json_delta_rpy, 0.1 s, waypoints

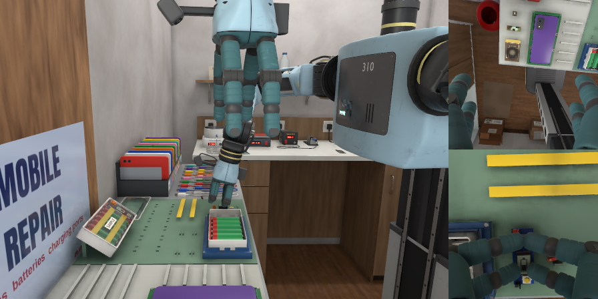R 385 -209 23, 25 -3 -97, -11 -99 0, 0, tips 18 -6 108, 19 7 108, -19 11 110, -19 -11 109. L 402 250 314, 0 0 -100, 0 -100 0, 112, tips 19 66 131, 19 -66 131, -19 -66 131, -19 66 131. Base. Camera 467 616 351, -12 -97 -20, -99 12 1

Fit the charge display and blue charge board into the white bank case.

{"right": {"position": {"x": 2.0, "y": -0.5, "z": -4.5}, "rotation": {"roll": -0.2, "pitch": -0.5, "yaw": -0.6}, "thumb": {"thumb_x": 0.0, "thumb_y": 0.7, "thumb_z": -0.6}, "index": {"index_x": 0.0, "index_y": -1.2, "index_z": 0.8}, "middle": {"middle_x": 0.0, "middle_y": -3.6, "middle_z": -2.4}, "ring": {"ring_x": 0.0, "ring_y": 3.0, "ring_z": -1.9}}, "left": {"position": {"x": 0.2, "y": -0.3, "z": 0.1}}}
